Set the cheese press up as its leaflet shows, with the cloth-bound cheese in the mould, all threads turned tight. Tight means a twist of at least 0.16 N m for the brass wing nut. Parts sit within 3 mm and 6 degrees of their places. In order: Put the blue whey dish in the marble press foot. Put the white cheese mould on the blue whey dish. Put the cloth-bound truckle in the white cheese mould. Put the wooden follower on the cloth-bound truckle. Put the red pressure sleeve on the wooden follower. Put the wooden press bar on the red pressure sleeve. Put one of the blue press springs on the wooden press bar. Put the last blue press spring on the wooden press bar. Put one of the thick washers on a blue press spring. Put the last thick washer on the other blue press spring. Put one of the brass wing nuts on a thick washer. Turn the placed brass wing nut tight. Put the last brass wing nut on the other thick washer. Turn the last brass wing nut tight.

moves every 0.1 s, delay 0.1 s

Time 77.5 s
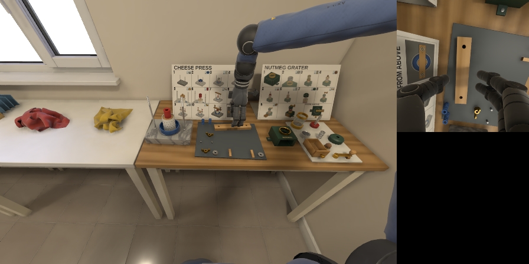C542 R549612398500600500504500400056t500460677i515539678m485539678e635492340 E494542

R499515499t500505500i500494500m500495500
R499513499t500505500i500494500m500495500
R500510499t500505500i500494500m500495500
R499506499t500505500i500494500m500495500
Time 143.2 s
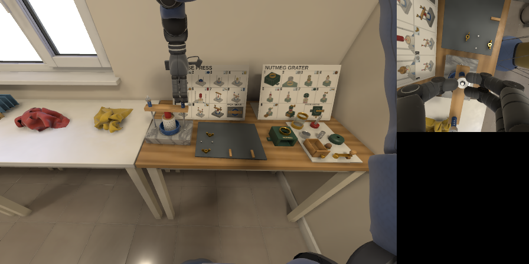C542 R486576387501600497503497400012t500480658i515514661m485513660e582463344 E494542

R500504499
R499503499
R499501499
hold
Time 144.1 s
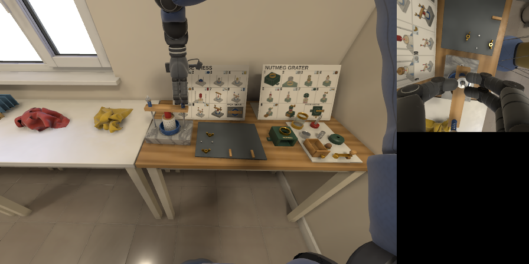C542 R486578387501600497503497400013t500479659i515514661m485513661e583464345 E494542

R499489498502500500500t500496500i500505500m500505500
R501484498504500501500t500492501i500511500m500512500
R511485497503503501500t500496500i500509499
R523492496501507500500
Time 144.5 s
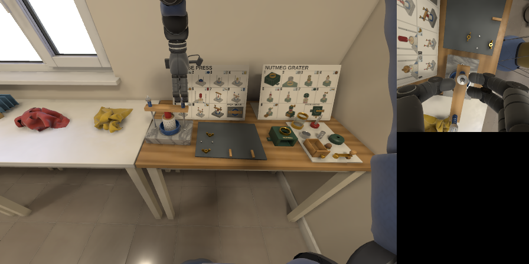C542 R486573387500600500503500400026t500473659i515522661m485521661e584462344 E494542

R529506496500512500500
R528518496500516500500e527513503
R525523496500518500500e524515504
R522522497500518500500
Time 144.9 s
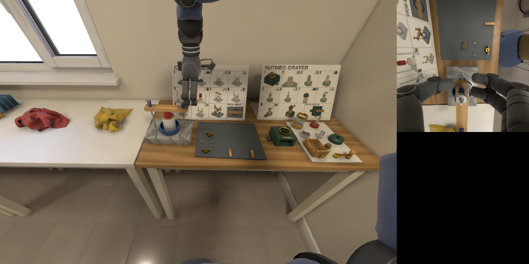C542 R498578385500600501483501401031t500472659i515526660m485526661e595465342 E494542

R520522496500518500500
R520522496500518500500
R520523497500517500500
R519526497500517500500
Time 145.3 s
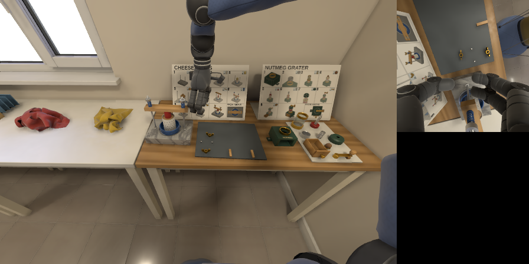C542 R507588384500600501458500409031t500472659i515526660m485526661e604472344 E494542

R519529497500517500500e517520506
R518533496500516500500e515521507
R513534497500512500500e511522509
R507534498500506500500
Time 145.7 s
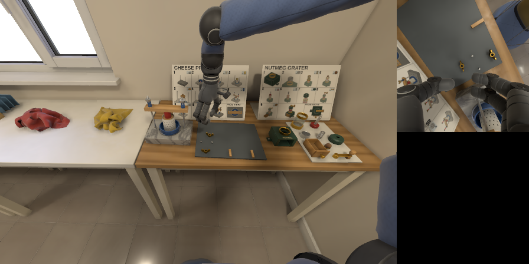C542 R515601383500600500438500422031t500472659i515526660m485526661e612480347 E494542

R502529499
R500523499
R499515499
R499509499
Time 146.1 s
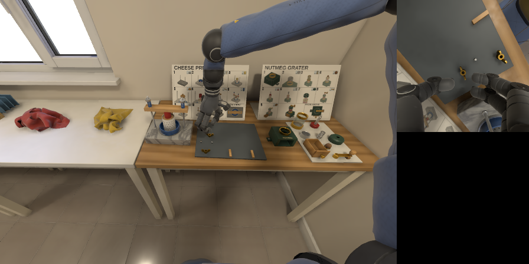C542 R517613383500600500435500424031t500472659i515526660m485526661e613488351 E494542

R499503499
hold
hold
R500505499500493500500t500505500i500496500m500495499
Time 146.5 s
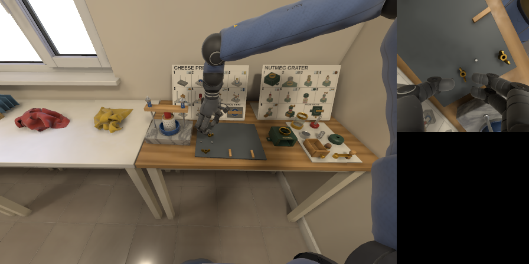C542 R516615383500600500435500424031t500472659i515526660m485526661e613490352 E494542

R501512498500486500500t500503499i500499499m500498499e499504502
R501516498500487499500t500505498i500497499m500496498
R500515499500491500500t500499500i500499500m500499500
R499515499500495500500t500502499i500497499m500497499
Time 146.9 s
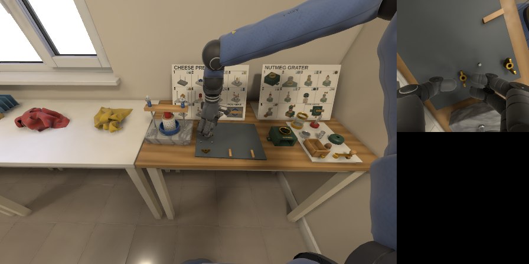C542 R517620383500600500448500415024t500477657i515524659m485523659e612490353 E494542

R499514499t500505498i500495498m500495498
R499510499t500500501i500500501m500500501
R499506499t500502500i500498500m500498500
R499503498t500498502i500501502m500502502
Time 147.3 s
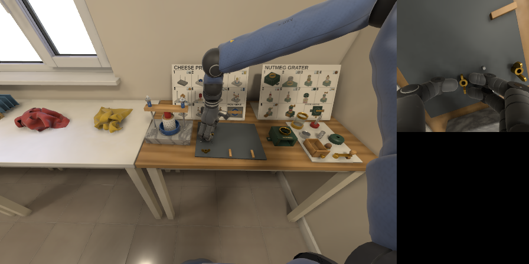C542 R517626383500600500451500413020t500478657i515521659m485520659e611494355 E494542

Rm500501501
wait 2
Rt500505500i500495500m500495500
hold
Ri500495500m500495500
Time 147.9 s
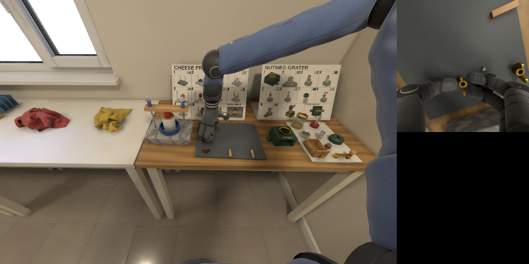C542 R517627383500600500451500413020t500478659i515520660m485521660e611495355 E494542

Rt500503500i500495500m500495500
Rt500503500i500495500m500495500
Rt500503500i500495500m500495500
Rt500499500i500495500m500498500
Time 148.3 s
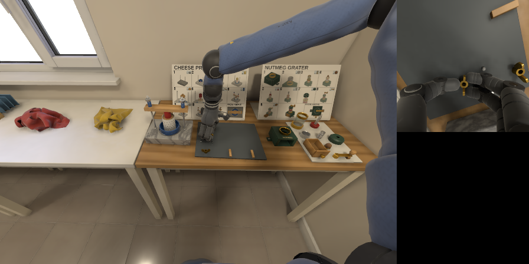C542 R517627383500600500451500413008t500483659i515514660m485514660e611495355 E494542

Rt500502498i500498498m500498498
Rt500506496i500496497m500496497
Rt500509495i500495496m500494496
hold
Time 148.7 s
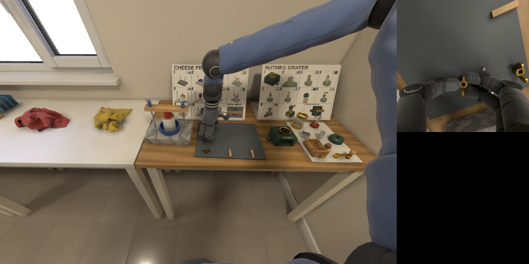C542 R517627383500600500451500413006t500484658i515512660m485512660e611495355 E494542

Rt500508496i500493497m500493497
hold
hold
R499489499
R499479499
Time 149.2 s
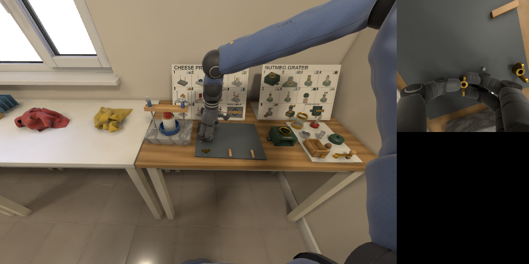C542 R517627383500600500451500413005t500485658i515512660m485512660e611495355 E494542

R499466499e505482489
R500457499e505476485
R500449499e505474483
R499445499e504474482
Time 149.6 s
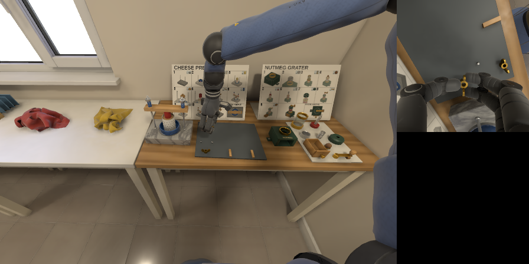C542 R517612383500600500451500413005t500485658i515512660m485512660e613487351 E494542

R498443500e503473481
R496444499500499500500e499473482
R486448500500493499500e489474487
R476455500500487499500e478476493
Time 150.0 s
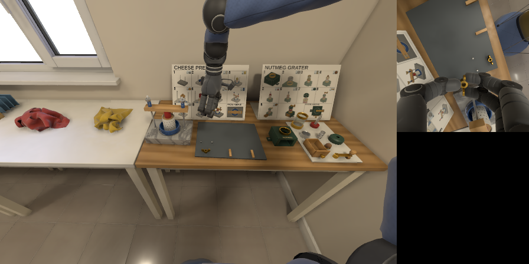C542 R516588383499600501452500412004t500485658i515512660m485512660e614475342 E494542

R469465501500483499500e472479497
R467472501500482499500e471482499
R467478500500481500500e470486501
R467482500500481500500e471488501
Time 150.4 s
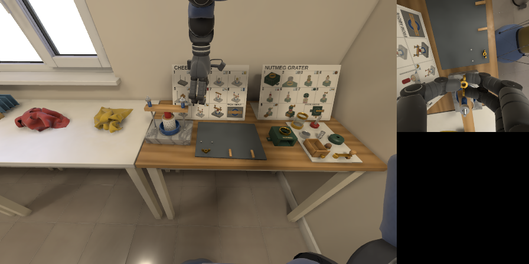C542 R504574384500600500475500403004t500485658i515512660m485512660e603465340 E494542

R468485500500482500500e471490502
R468486501500482500500e472491502
R468487501500481500500e472492501
R468489500500481500500e472493501
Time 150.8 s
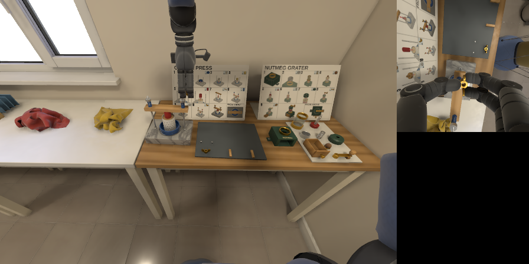C542 R490568385500600500503500400004t500485658i515512660m485512660e590460340 E494542

R468490500500481500500e471494501
R468491501500482500500e471494501
R467493501500482500500e470495500
R465493500500481501500e469495500
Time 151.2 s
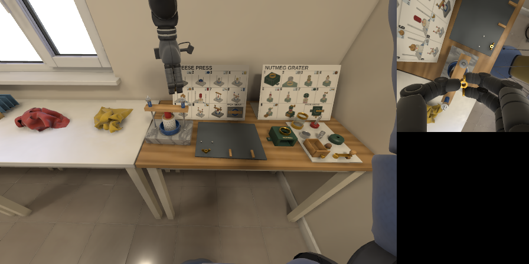C542 R477565385501600500530500405004t500485658i515512660m485512660e577456340 E494542

R463494500501481501500
R462495500501482500500
R460498501500483500500
R460501501500484500500
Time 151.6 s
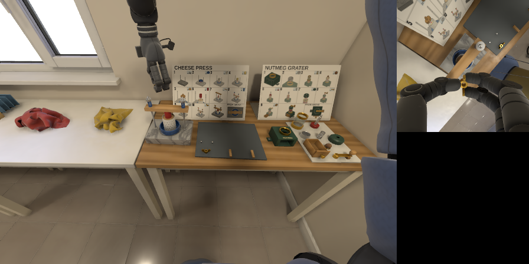C542 R462563386501600500555500416004t500485658i515512660m485512660e562454339 E494542

R467506501500488501500
R476509500501493501500
R488510500
R495508499
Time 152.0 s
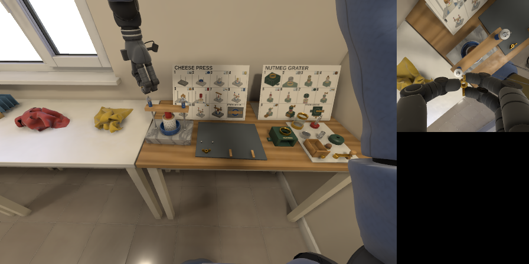C542 R450566387500600500567500426004t500485658i515512660m485512660e550455340 E494542

R499504498500500500500
hold
hold
hold
R499499500
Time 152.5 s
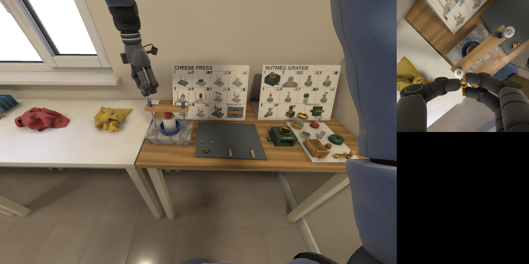C542 R449568387500600500567500426004t500485658i515512660m485512660e549457341 E494542

R498500502
R498501504499500499500
R498502504
R498502503500500499500
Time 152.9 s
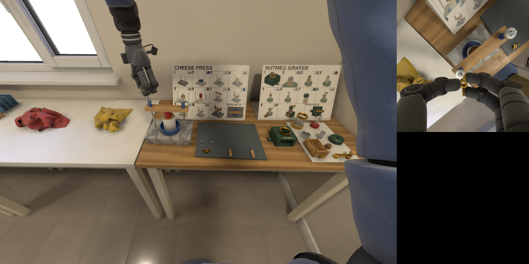C542 R449568388501600499567499426004t500485658i515512660m485512660e547457341 E494542

R499502502500500498500
R499502502t500507497i500493496
R498503501499500499500e490502500
R498504501499500499500
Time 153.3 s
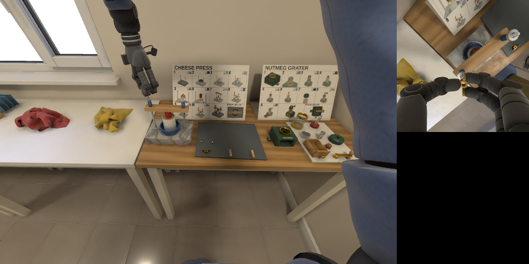C542 R449570390503600498567497426005t500485658i515512660m485512660e545458341 E494542

R499504500
R499504499500500499500
R499503499
R499503499
